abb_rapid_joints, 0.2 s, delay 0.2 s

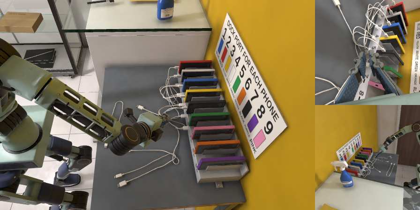R joints 30 24 7 106 65 53 -26, 605 -19 107, 52 61 -60, 40 45 80, 11. Torso joints 266. Base. Camera 502 -477 802, 9 61 -79, 99 -10 4
MoveAbsJ [29.6,24.4,7.3,105.9,65.5,53.2,-25.5], vmax, fine, tool0;
g_MoveTo 10.8;
Set_torso [265.7];
Set_base [0.0,0.0,0.0];

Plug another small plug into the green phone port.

MoveAbsJ [41.3,43.3,15.7,97.5,77.2,69.4,-50.1], vmax, fine, tool0;
g_MoveTo 0.0;
Set_base [0.2,0.0,0.0];
